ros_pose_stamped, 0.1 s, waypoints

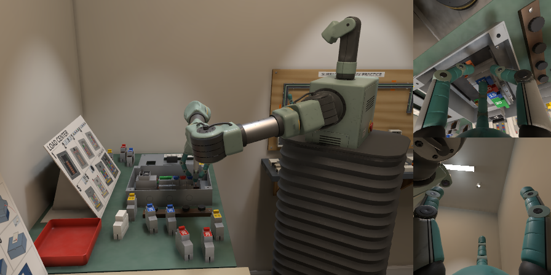R 204 -204 345, -1 15 99, 90 -43 8, 142, tips 0 -82 147, 71 41 147, -71 41 147. L 448 297 90, 4 0 -100, -61 80 -2, 32, tips 0 25 146, 22 -13 146, -20 -9 143. Base. Camera -260 1302 604, 52 -80 -29, -84 -55 1
right_pose: {position: {x: 0.2038, y: -0.2036, z: 0.3449}, orientation: {x: -0.036, y: -0.067, z: -0.845, w: 0.529}}
right_gripper: {position: 0.1421}
right_thumb: {thumb_x: 0.0000, thumb_y: -0.0819, thumb_z: 0.1466}
right_index: {index_x: 0.0708, index_y: 0.0409, index_z: 0.1467}
right_middle: {middle_x: -0.0708, middle_y: 0.0409, middle_z: 0.1467}
left_pose: {position: {x: 0.4485, y: 0.2970, z: 0.0897}, orientation: {x: -0.320, y: 0.947, z: -0.005, w: 0.020}}
left_gripper: {position: 0.0324}
left_thumb: {thumb_x: 0.0000, thumb_y: 0.0252, thumb_z: 0.1463}
left_index: {index_x: 0.0219, index_y: -0.0126, index_z: 0.1462}
left_middle: {middle_x: -0.0199, middle_y: -0.0094, middle_z: 0.1427}
base: {forward: 0.0000, left: 0.0000, turn_left: 0.000}

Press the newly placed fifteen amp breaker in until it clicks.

right_pose: {position: {x: 0.2048, y: -0.2023, z: 0.3451}, orientation: {x: -0.037, y: -0.065, z: -0.845, w: 0.530}}
right_thumb: {thumb_x: 0.0000, thumb_y: -0.0818, thumb_z: 0.1467}
right_index: {index_x: 0.0707, index_y: 0.0408, index_z: 0.1468}
right_middle: {middle_x: -0.0707, middle_y: 0.0408, middle_z: 0.1468}
left_pose: {position: {x: 0.4434, y: 0.2966, z: 0.0810}, orientation: {x: -0.319, y: 0.948, z: 0.000, w: 0.003}}
left_gripper: {position: 0.0386}
left_thumb: {thumb_x: 0.0000, thumb_y: 0.0249, thumb_z: 0.1463}
left_index: {index_x: 0.0220, index_y: -0.0128, index_z: 0.1461}
left_middle: {middle_x: -0.0254, middle_y: -0.0175, middle_z: 0.1502}
base: {forward: 0.0002, left: -0.0001, turn_left: 0.000}
